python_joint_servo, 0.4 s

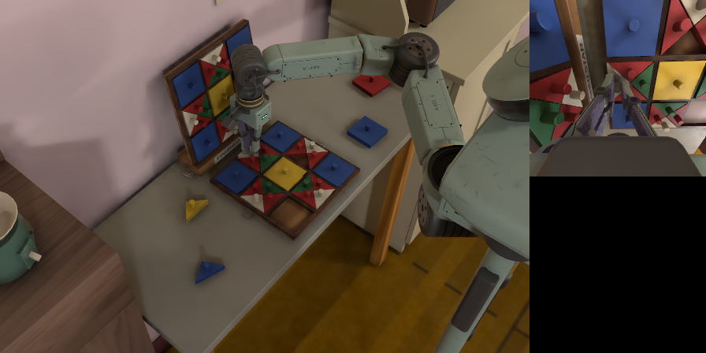R joints 51 99 -85 102 -80 93 -36, 725 6 52, 1 -1 -100, -100 4 -1, 10. Torso joints 593. Base. Camera 56 736 1133, 41 -48 -77, -77 -64 -1
arm.servo_j([0.890, 1.732, -1.479, 1.788, -1.403, 1.628, -0.625])
arm.gripper.move(0.010)
torso.move(0.593)
base.move(0.000, 0.000, 0.000)

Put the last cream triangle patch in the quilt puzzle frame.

arm.servo_j([0.890, 1.731, -1.480, 1.786, -1.401, 1.627, -0.628])
arm.gripper.move(0.000)
